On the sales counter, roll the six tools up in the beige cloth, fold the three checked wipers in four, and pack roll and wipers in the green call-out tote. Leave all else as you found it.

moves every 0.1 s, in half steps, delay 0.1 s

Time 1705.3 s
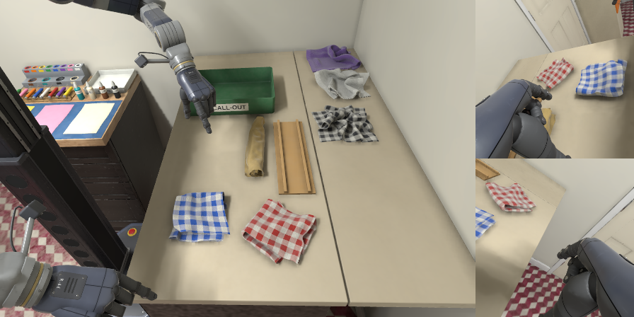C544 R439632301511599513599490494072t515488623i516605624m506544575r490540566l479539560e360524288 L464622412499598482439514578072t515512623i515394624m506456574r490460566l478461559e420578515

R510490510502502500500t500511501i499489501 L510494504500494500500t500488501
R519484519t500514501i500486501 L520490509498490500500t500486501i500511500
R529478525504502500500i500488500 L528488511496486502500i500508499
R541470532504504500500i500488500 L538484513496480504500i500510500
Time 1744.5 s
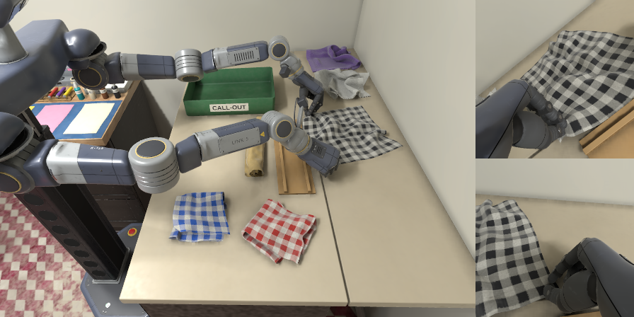C544 R553658401520590539589500454000t516537624i516557625m507543574r490540566l479539559e449607357 L551652458498599488402500519000t515459625i523454624m506448626r490457556l478458551e451614480

Rt500505499i501495499r500500497l501500497
Ri500496499m500500497
R496498500m500500497r500500497l501501497
R496500500t500501500i500499500m500500497r500500497
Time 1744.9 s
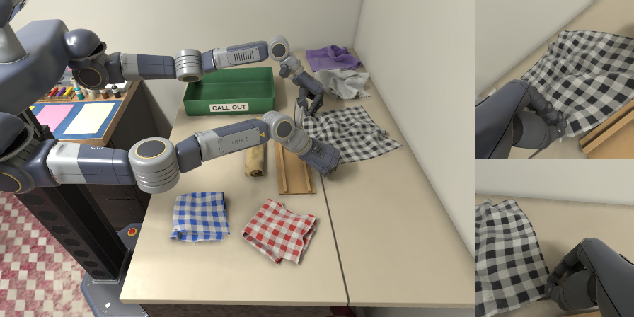C544 R553658401520590539589500454000t516541623i517553625m507543571r490540563l479539557e449607357 L551652458498599488402500519000t515459625i523454624m506448626r490457556l478458551e451614480

Rm500500497
R496502500r500501498l500500499
Ri500498499r500501499
Rr500501500
Rt499500500i500499500m500500501r500500501l500500501
Rt500499500i500500501m500500502r500500502l500500502
R496504500
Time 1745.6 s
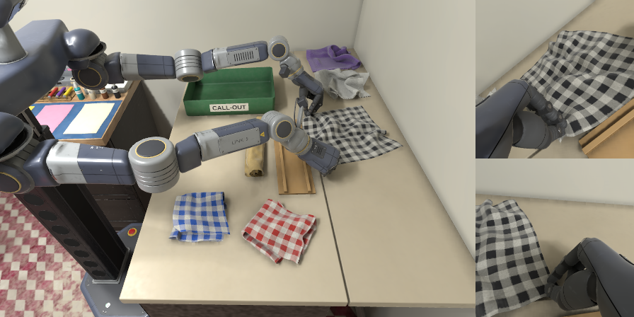C544 R554658402520590539589500454000t515541624i516553625m507543568r490541561l479540555e449607357 L551652458498599488402500519000t515459625i523454624m506448626r490457556l478458551e451614480

Rm500500502r500500502l500500502
R496504500m500500502
Rr500500502
Rm500500502l501499501
Ri500501500
hold
R496504500500500502500 L496498498
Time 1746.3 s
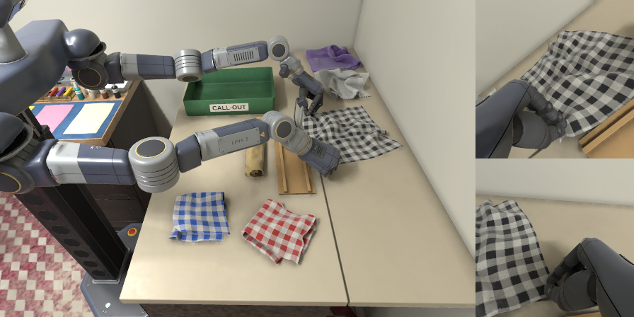C544 R554658402520590539589500454000t515540624i517553626m507543572r490541564l479539558e449607357 L551652458498599488402500519000t515459625i523454624m506448626r490457556l478458551e451614480

hold
R496504498500498502500 L496498496
R496504498500498504500
R494504496500498504500t499500501l500500501 L496498496
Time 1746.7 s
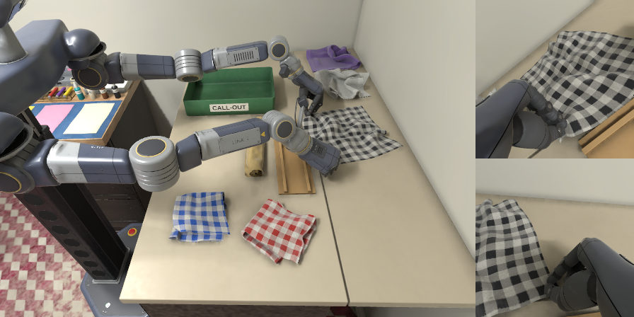C544 R554658401519590539589501455000t516540624i517553625m507543572r490541564l479539558e449607358 L551651457498599488402500519000t515459625i523454624m506448626r490457556l478458551e451614480

R494504496500498504500 L496500496
R494504494500498504500 L496498494
R494504490r500499501 L494498490
R495504486498498502500t499500500 L494498488
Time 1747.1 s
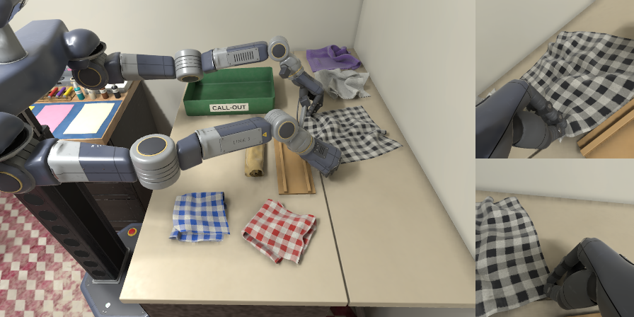C544 R554658401516590540590503456000t516540624i517553625m507543572r490541564l479539559e449607360 L551651457498599488402500519000t515459625i523454624m506448626r490457556l478458551e451614480

R495504484 L494500488
R495504482 L495498486
R495504484498498502500 L495498486
R495504484 L494498488
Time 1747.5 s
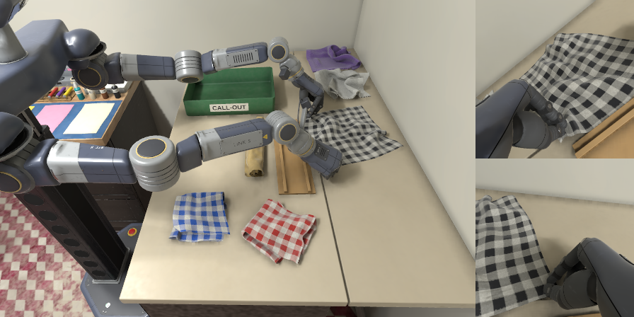C544 R553658399515591539590504457000t516539625i517553625m507543572r490540565l479539559e449607358 L551651454498599488402500519000t515459625i523454624m506448626r490457556l478458551e451615479

R493504484 L494500488
R493504482498500500500 L495498486
R495504482496498502500 L495498486
R495504484 L496498488
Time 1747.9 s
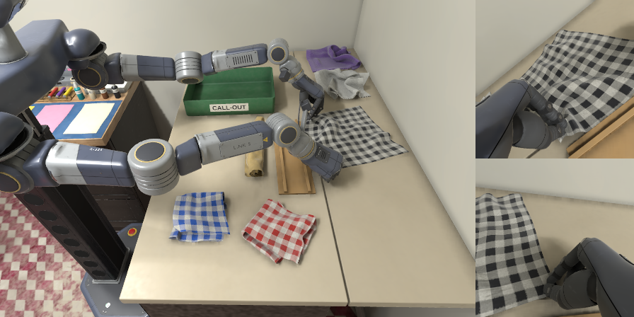C544 R553658396514591538591503458000t516539625i517553625m507543572r490540565l479539559e449607355 L550651451498599488402500519000t515459625i523454624m506448626r490457556l478458551e451615479

R495504486 L496498488
R495504486 L496498490
R494504488 L494498492
R494504490498498500500
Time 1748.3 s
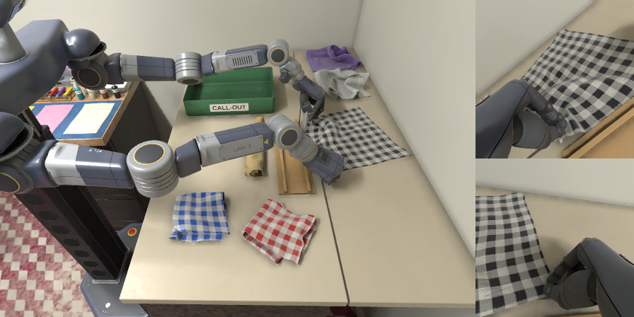C544 R553658393513592538591504459000t516539625i517553625m507543572r490540565l479539559e448607354 L550651449498599488402500519000t515459625i523454624m506448626r490457556l478458551e451615478

L496498498
hold
hold
hold
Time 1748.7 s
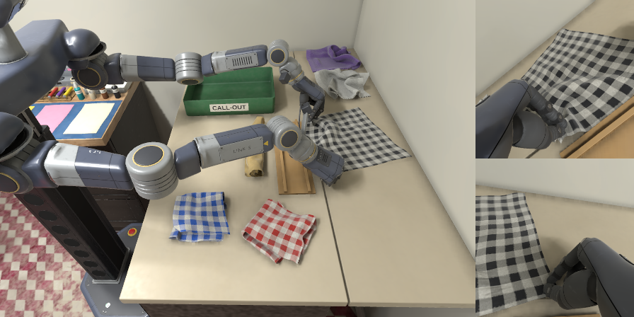C544 R553658393513592537591503460000t516539625i517553625m507543572r490540565l479539559e448607353 L550651449498599488402500519000t515459625i523454624m506448626r490457556l478458551e451615478

hold
R494504494 L496500496
R494504492498500502500 L496500494
R495504486498498502500 L496498490
R493504482498498502500 L497498486
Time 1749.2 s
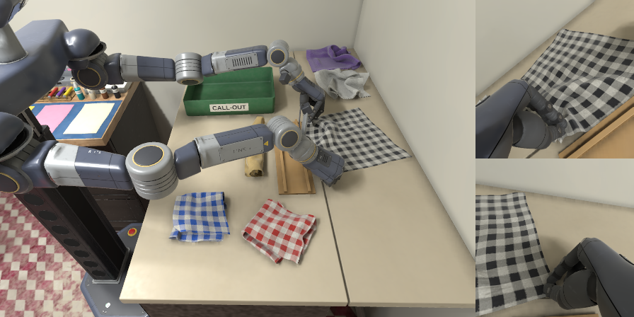C544 R553658392513592537592503460000t516539625i517553625m507543572r490540565l479539559e448607353 L550651448498599488402500519000t515459625i523454624m506448626r490457556l478458551e451616477

R493504480496496502500 L497498484
R493504480 L497498484
R493504478496496500500 L497498484500498500500
R495504478496496502500 L497500482
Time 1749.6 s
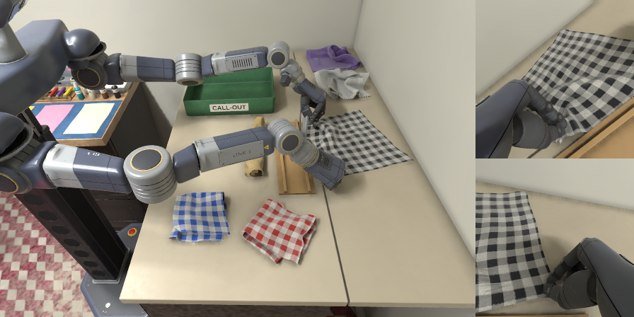C544 R552658388511593535593503462000t516539625i517553625m507543572r490540565l479539559e448607351 L550651444498599488402500519000t515459625i523454624m506448626r490457556l478458551e451615476

R495504478496496502500 L497500480
R493504480498496502500 L497498482
R493504480498496502500 L497498484
R493504480496496500500 L497498484
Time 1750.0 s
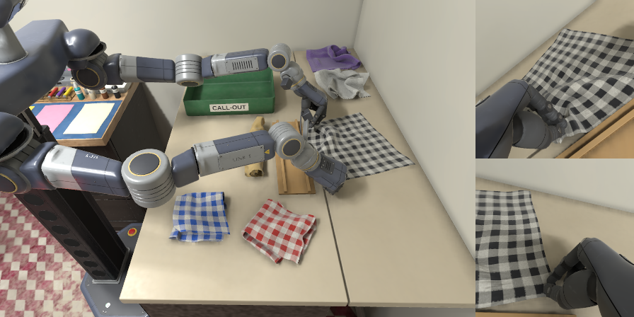C544 R552658384509594533594503466000t516539625i517553625m507543572r490540565l479539559e448607348 L550651441498599488402500518000t514459625i523454624m506448626r490457556l478458551e452615473

R493504480496496500500 L495498484
R493504480496496502500i499500500 L495498482
R495504478496496502500 L497500482
R495504478496496502500 L497500484
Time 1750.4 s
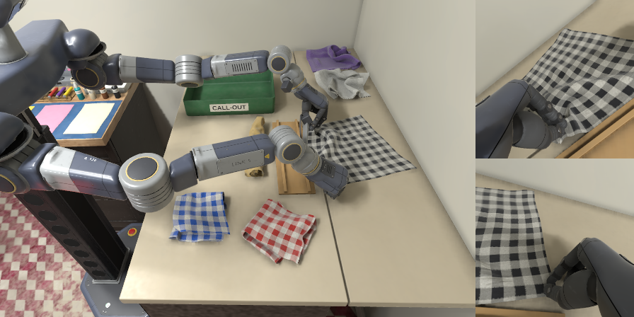C544 R551658381508595531595502469000t516539625i517552625m507543572r490540565l479539559e447608345 L550651437498599488402500518000t514459625i523454624m506448626r490457556l478458551e452615471

R493504480498496502500 L497498484
R493504480496496502500i500501500 L497498484
R493504480496496502500 L497498484
R493502478496496502500 L497498484
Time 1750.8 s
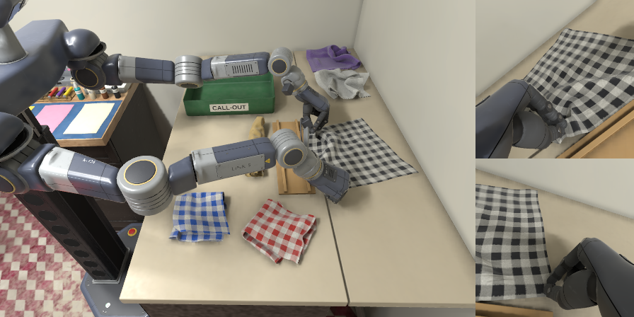C544 R551658377506596529596502472000t516539625i517552625m507543572r490540565l479539559e447608344 L550651433498599488402500518000t514459625i523454624m506448626r490457556l478458551e452614469

R493502480496496502500 L497498482
R493504482496496500500e498496494 L495498484
R491504482496496500500 L495498486
R489504484496496502500 L495498486
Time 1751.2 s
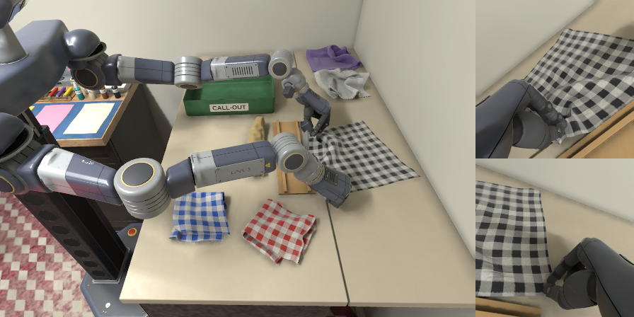C544 R550658373505596526597501475000t516540625i517553625m507543572r490540565l479539559e446607341 L550651430498599488402500518000t514459625i523454624m506448626r490457556l478458551e452613466

R489502486496494502500 L495500486
R488502488496494500500 L494500488
R488502488496494500500 L494500490
R488502488494494502500 L494498488
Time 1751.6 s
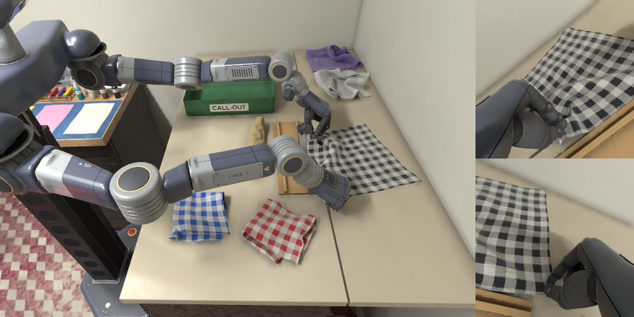C544 R549658370504597524598501480000t516540624i517553625m507543572r490540565l479539559e445607337 L550651426498599488402500518000t514459625i523454624m506448626r490457556l478458551e452613464

R486502487494496502500 L494498488
R486502489496494500500t499501500 L492498488
R488502488496494500500 L492500490
R488502488496494502500 L494500490
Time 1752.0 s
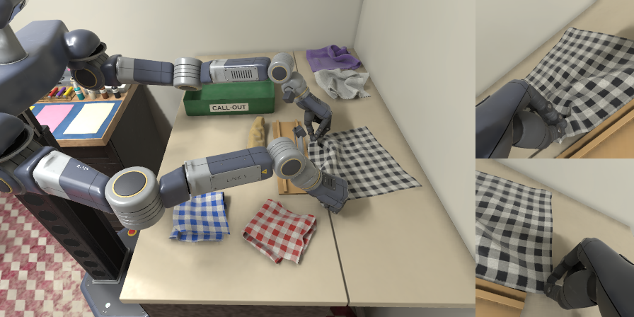C544 R547658368503598521599501484000t516540625i517553625m507543572r490540565l479539559e445606335 L550651424498599488402500518000t514459625i523454624m506448626r490457556l478458551e452613463

R488502488496496502500 L494498490
R488502490496496500500i500499500 L494498490
R490502492496496500500 L494500492
R492502494 L494498496
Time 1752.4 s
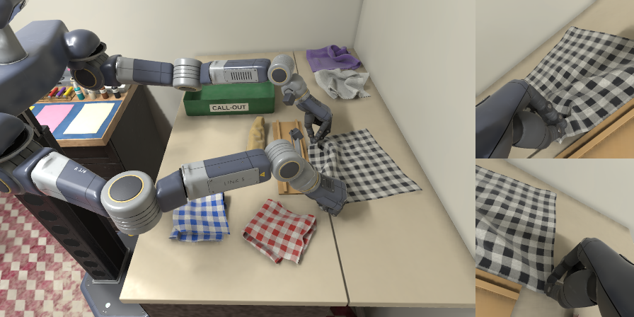C544 R546658365502598518599500487000t516540625i517553625m507543572r490540565l479539559e444606333 L549651421498599488402500518000t514459625i523454624m506448626r490457556l478458551e452612461

hold
hold
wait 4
L496500502
hold
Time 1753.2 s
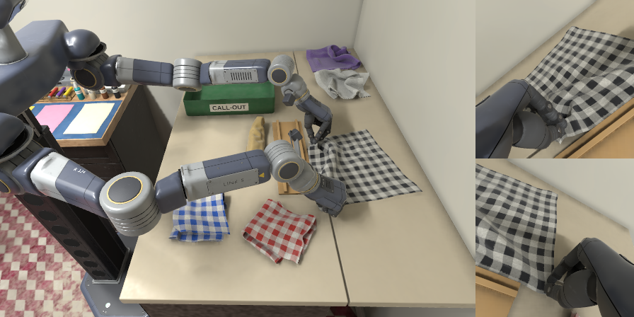C544 R545658365502598518599500488000t516540625i516553625m507543572r490540565l479539559e443606332 L549651421498599488402500518000t514459625i523454624m506448626r490457556l478458551e452612461

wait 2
R496502498498500500500
R496498498
R496494500
R496490500
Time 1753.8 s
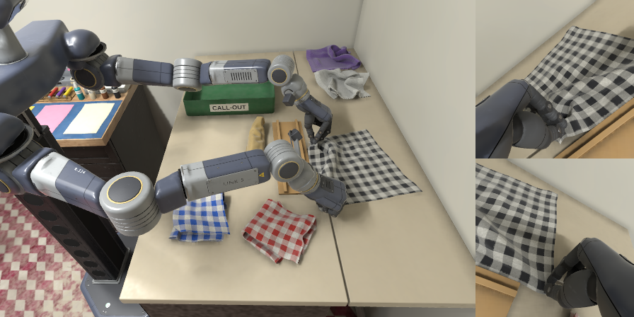C544 R545657365502599517599500488000t516540625i516553625m507543572r490540565l479539559e443606332 L549651421498599488402500518000t514459625i523454624m506448626r490457556l478458551e452612461

R496486502500498500500 L494498502
R496486502t500497500i500503500m500500502r500500501l500500501
R498486502
R498490502
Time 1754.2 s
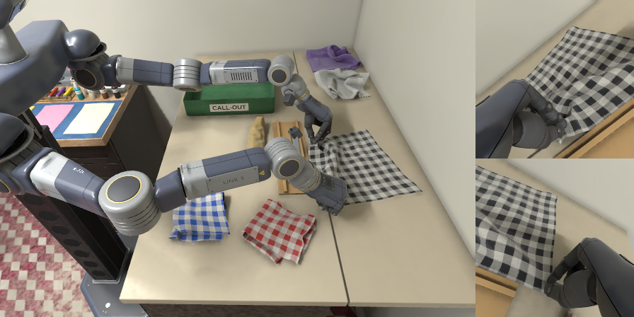C544 R545655365501599517599500488000t515539625i516554625m507543573r490540566l479539559e443605332 L549651421498599488402500518000t514459625i523454624m506448626r490457556l478458551e452612461

hold
R496498502498500500500
hold
hold
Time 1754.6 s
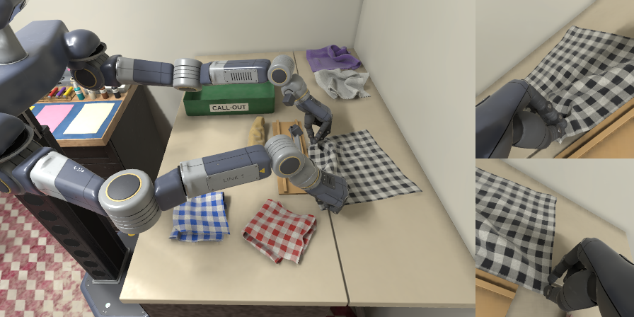C544 R545654365501599516599500488000t515537625i516556625m507543574r490540566l479539560e443605332 L549651421498599488402500518000t514459625i523454624m506448626r490457556l478458551e452612461

Ri499501500
Rt500493501i499510502m499500506
Rt499477502i501522503m498508526
Rt500465501i504536501m497534546
Rt501461498i507537498m499555543
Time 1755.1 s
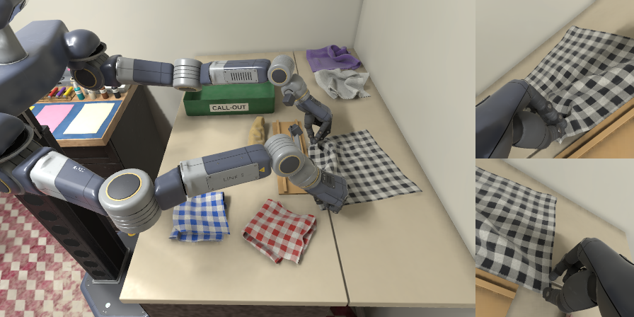C544 R545654365501599516599500489009t515530626i516566627m506543583r490540566l479539560e443605332 L549651421498599488402500518000t514459625i523454624m506448626r490457556l478458551e452612461

Ri505523498m500551525
Rt500484497i505515497m503534506
Rt500491498m502515500
hold
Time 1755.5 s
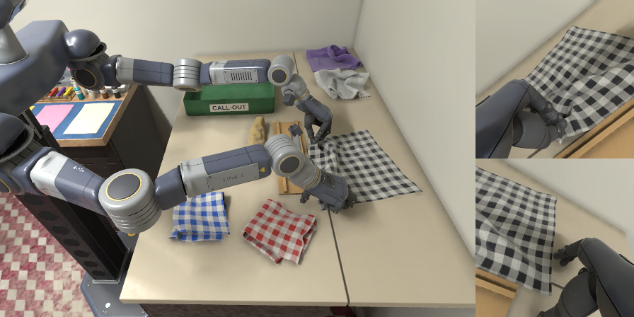C544 R545654365501599516599500489093t516493624i522601626m505599626r490540566l479539560e443605332 L549651421498599488402500518000t514459625i523454624m506448626r490457556l478458551e452612461

hold
hold
Rt500512502i500492501m500492500
Ri500488501m500489500
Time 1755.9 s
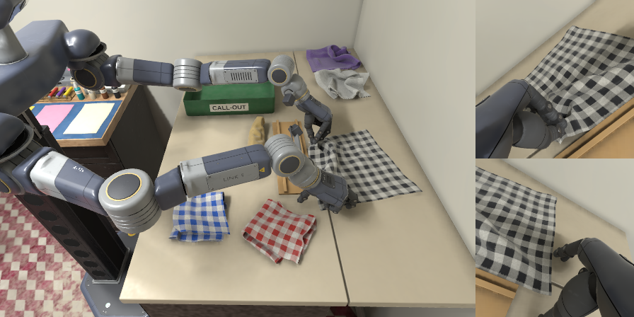C544 R545654365501599516599500489096t515487623i524604625m506606626r490540566l479539560e443605332 L549651421498599488402500518000t514459625i523454624m506448626r490457556l478458551e452612461

R498496502t500513501i500490500m500489500
R498494502498498500500t500510500m500489500
R498494502t500509500i500495499m500488500
R500494502t499511500i500490500m500488500
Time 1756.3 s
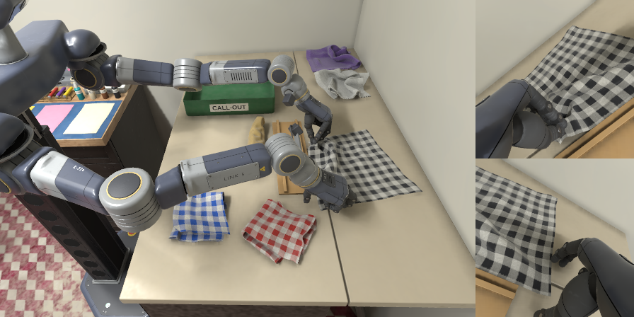C544 R545654365501599515599501489070t516505625i524591626m506589626r490540566l479539560e444604333 L549651421498599488402500518000t514459625i523454624m506448626r490457556l478458551e452612461

R500494502500498498500t499511500i500490500m500488500
R498496502498498498500t500509500i500490500m500488500
R498496502t500509500i500489500m500488500
R498494504498498500500t500509500i500488500m500494500
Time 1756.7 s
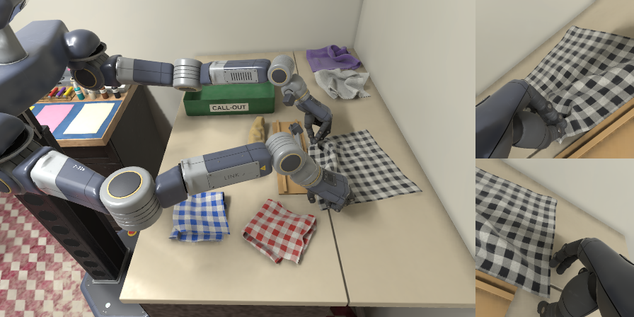C544 R546653365502599515600500490045t515516625i524578626m506574626r490540566l479539560e444604333 L549651421498599488402500518000t514459625i523454624m506448626r490457556l478458551e452612461

Rt500508500i500494500m500495500
R500496502500498498500t500504500i500495500
R500496502t500501499i500497499m500497499
R500498504500498500500t501507499i500494499m500495499r500500499l500500499
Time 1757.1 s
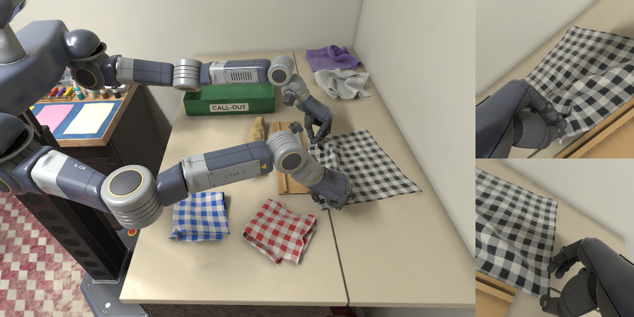C544 R547653366502599514600499492031t515523625i524569626m506569626r490540566l479539560e444604334 L549651421498599488402500518000t514459625i523454624m506448626r490457556l478458551e452612461

R500498506t500501500i500499500m500499500r499500500l500500499
R500500506i500501500m500501500l501500500
R500500506l500500501
R500498506498498498500t500499500
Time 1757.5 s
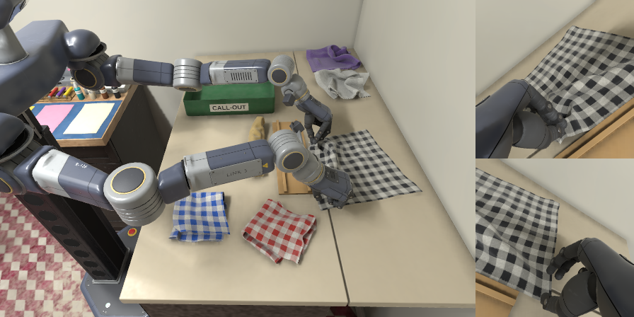C544 R547653367502599514600499492028t515525625i524568625m506568625r490540566l479539559e445604336 L549651421498599488402500518000t514459625i523454624m506448626r490457556l478458551e452612461

R500498506
R500500506500498500500r501500500
R500500506l501500500
R500498506
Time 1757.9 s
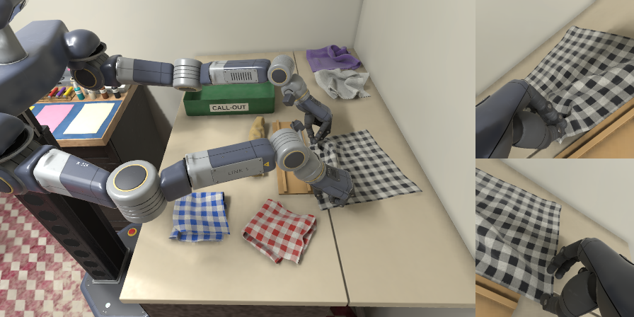C544 R548653368502599514600499494029t515525625i524569625m506569625r490540566l478539560e445604338 L549651421498599488402500518000t514459625i523454624m506448626r490457556l478458551e452612461

R500498506
R500498506500498498500
R498500506
R498502504
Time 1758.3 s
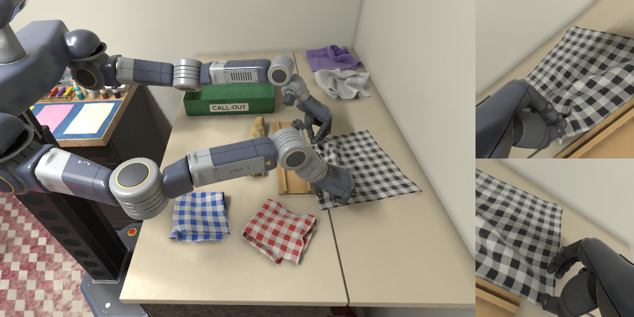C544 R549653369502599514600498495029t515525624i524569625m506569625r491540566l479539560e446605339 L549651421498599488402500518000t514459625i523454624m506448626r490457556l478458551e452612461

R498504502
R496506502
R496506502
R496506500
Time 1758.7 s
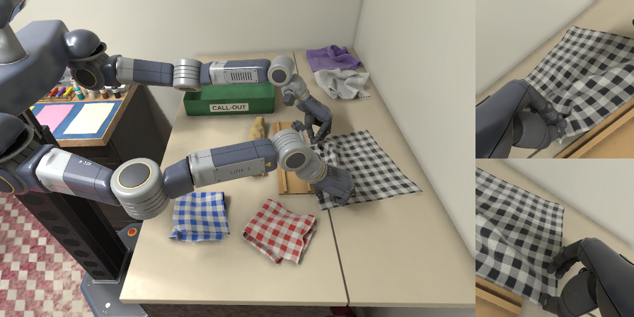C544 R549655369502599514600498495029t515525624i524569625m506569625r491540566l479539560e446606340 L549651421498599488402500518000t514459625i523454624m506448626r490457556l478458551e452612461

R496506502
R496506502
R496506500
R496504500
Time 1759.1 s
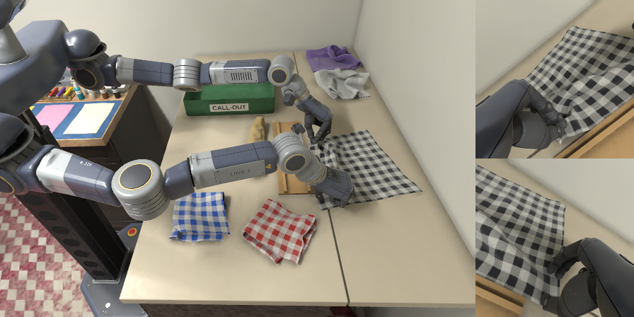C544 R549656369502599514600498495029t515525625i524569625m506569625r491540566l479539560e446606340 L549651421498599488402500518000t514459625i523454624m506448626r490457556l478458551e452612461

R496504500
hold
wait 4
R496498502
R496498504
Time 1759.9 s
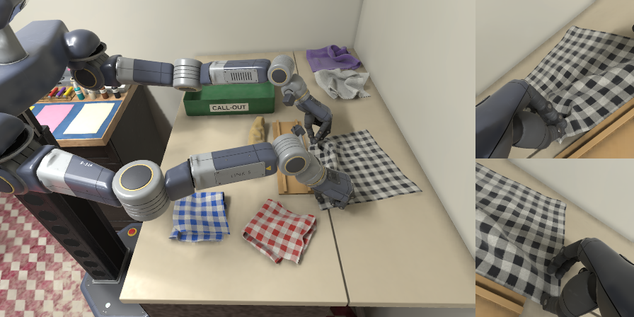C544 R550657369502599514600498495029t515525624i524569625m506569625r491540566l479539560e446607340 L549651421498599488402500518000t514459625i523454624m506448626r490457556l478458551e452612461

hold
hold
R494498500
hold
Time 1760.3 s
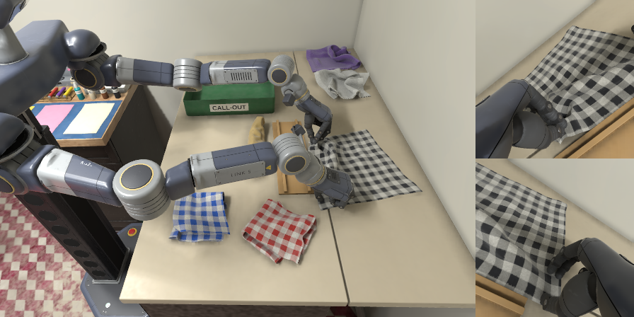C544 R550657370502599514600498495029t515525624i524569625m506569625r491540566l479539560e446607340 L549651421498599488402500518000t514459625i523454624m506448626r490457556l478458551e452612461

R496502500
R496504502
R496506502
R496508502
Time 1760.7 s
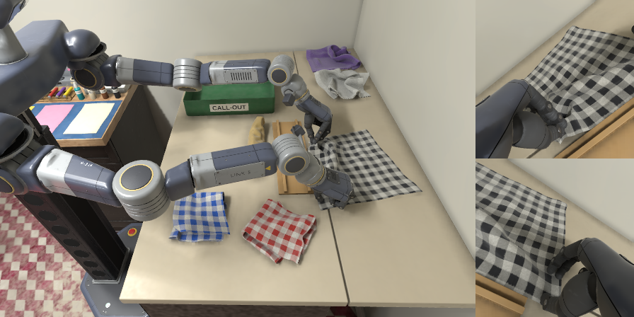C544 R550657369503599514600498495029t515525624i524569625m506569625r491540566l479539560e446607340 L549651421498599488402500518000t514459625i523454624m506448626r490457556l478458551e452612461

hold
Rm501500501
hold
hold
Rm500501501
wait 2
R496508502500500502500
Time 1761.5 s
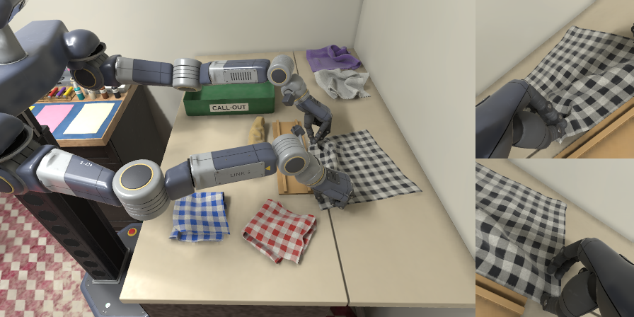C544 R550657370503599514600498495029t515525624i524569625m507568625r491540566l479539560e446607341 L549651421498599488402500518000t514459625i523454624m506448626r490457556l478458551e452612461

R496508502498500502500m500502502
R494508502496500502500
R494508502496500502500t499500500
R496508502496500504500
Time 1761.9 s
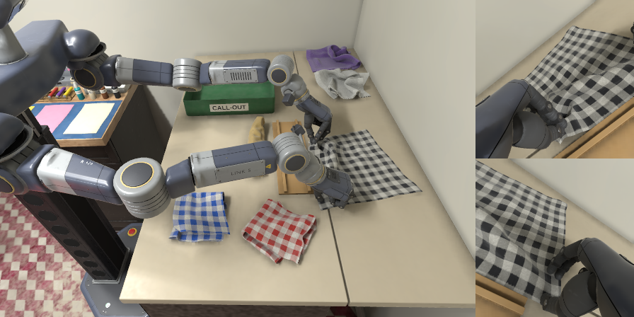C544 R550657370502599512600498495029t515525624i524569625m507568625r491540566l479539560e446607342 L549651421498599488402500518000t514459625i523454624m506448626r490457556l478458551e452612461

R496508502496500504500m499503501
R494508502496500504500
R494508502
R494508500498500502500m500503502
